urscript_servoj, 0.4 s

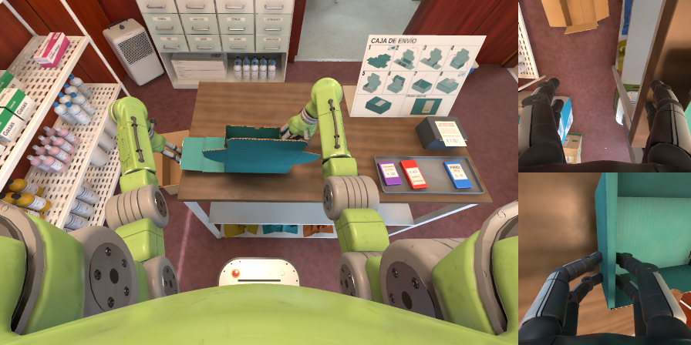R joints -1 5 60 33 61 -121 -47, 566 -108 54, -2 33 -95, -3 94 33, 3, tips 18 -8 146, 18 11 146, -18 11 145, -18 -8 145. L joints 21 -2 66 30 38 -115 109, 518 367 20, -1 1 -100, 3 -100 -1, 126, tips 19 74 147, 18 -74 147, -18 -74 147, -18 74 147. Torso joints 730. Base. Head 0 63. Camera 97 1 737, 45 0 -89, 0 -100 0
servoj([-0.0146, 0.0793, 1.0439, 0.5808, 1.0600, -2.1114, -0.8245]) # right
rq_move(249) # right
set_thumb([0.018, -0.008, 0.146]) # right
set_index([0.018, 0.011, 0.146]) # right
set_middle([-0.018, 0.011, 0.145]) # right
set_ring([-0.018, -0.008, 0.145]) # right
servoj([0.3641, -0.0351, 1.1525, 0.5245, 0.6576, -2.0138, 1.9076]) # left
rq_move(0) # left
set_thumb([0.019, 0.074, 0.147]) # left
set_index([0.018, -0.074, 0.147]) # left
set_middle([-0.018, -0.074, 0.147]) # left
set_ring([-0.018, 0.074, 0.147]) # left
set_torso([0.730])
set_base([0.000, 0.000, 0.0000])
set_head([0.0001, 1.0980])

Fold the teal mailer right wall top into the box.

servoj([-0.0475, 0.0840, 1.0417, 0.5837, 1.0049, -2.1112, -0.7978]) # right
rq_move(255) # right
set_thumb([0.018, 0.014, 0.133]) # right
set_index([0.018, -0.025, 0.123]) # right
set_middle([-0.018, -0.021, 0.127]) # right
set_ring([-0.018, 0.021, 0.128]) # right
servoj([0.3543, -0.0406, 1.1591, 0.5224, 0.6633, -2.0147, 1.9192]) # left
set_base([0.000, 0.000, -0.0002])
